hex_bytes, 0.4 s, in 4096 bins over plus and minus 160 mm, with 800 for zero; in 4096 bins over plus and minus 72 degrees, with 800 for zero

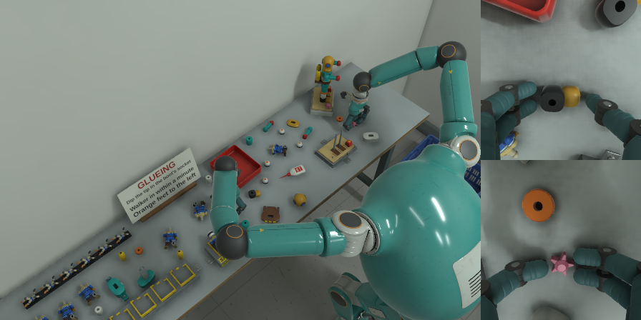R 404 1472 1282, 1 100 0, 71 -1 70, 24, tips 0 -21 130, 12 20 130, -12 20 130. L -85 1457 900, 0 100 0, 86 0 -51, 54, tips 0 36 145, 12 -35 147, -12 -35 146. Base. Camera 1475, -3 80 60, 100 3 0

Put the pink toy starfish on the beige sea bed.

7FF80182A800800800D078008008008008008008008008007FF7F6823800800800914800800800800800800800800800800800800
